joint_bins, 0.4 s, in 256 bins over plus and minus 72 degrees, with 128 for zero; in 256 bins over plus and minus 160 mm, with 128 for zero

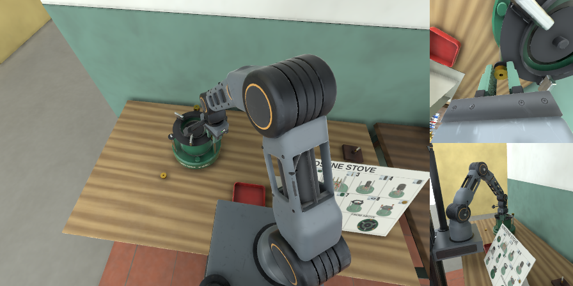R joints -34 32 108 0 40 -103, 422 245 192, 0 -1 -100, 67 74 -1, 23. Torso joints 587. Base. Head 9 58. Camera 8 177 820, 52 8 -85, 16 -99 0

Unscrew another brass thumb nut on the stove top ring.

128 128 128 127 128 50 0 128 128 128 128 128 128
